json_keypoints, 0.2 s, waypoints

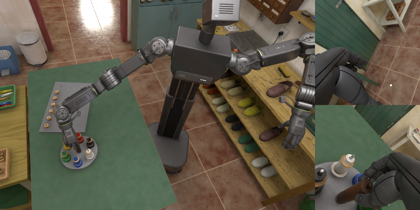R 499 -541 120, 0 0 -100, 79 61 0, 22, tips 13 21 105, 20 56 106, 5 57 106, -8 34 55, -18 33 50. L 393 410 443, 0 0 -100, -100 0 0, 81, tips 13 10 103, 18 -89 104, 3 -90 105, -11 -90 102, -24 -88 86. Base. Camera 920 -146 1156, -61 -1 -79, -18 98 12
{"right": {"points": [499.3, -540.4, 239.8, 482.3, -553.4, 119.8, 515.7, -527.7, 119.7], "thumb": [12.5, 21.3, 105.2], "index": [20.4, 55.6, 106.4], "middle": [4.8, 56.5, 105.8], "ring": [-8.0, 34.1, 55.1], "little": [-18.3, 33.1, 49.7]}, "left": {"points": [393.5, 410.4, 563.2, 342.9, 410.3, 443.3, 443.5, 410.3, 443.1], "thumb": [12.6, 10.4, 103.3], "index": [17.7, -89.1, 104.2], "middle": [3.3, -89.5, 105.2], "ring": [-10.6, -90.1, 102.1], "little": [-23.7, -87.9, 85.7]}, "base": [0.0, 0.0, 0.000]}

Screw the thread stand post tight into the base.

{"right": {"points": [499.4, -540.4, 239.8, 487.5, -547.9, 119.8, 510.4, -533.2, 119.7], "thumb": [13.5, 30.3, 102.2], "index": [19.3, 49.6, 104.4], "middle": [4.8, 53.5, 103.8], "ring": [-8.0, 34.1, 54.1], "little": [-17.3, 33.1, 48.7]}, "left": {"points": [393.1, 410.9, 563.2, 342.7, 410.9, 443.3, 443.3, 410.9, 443.2]}, "base": [-0.1, 0.2, 0.000]}
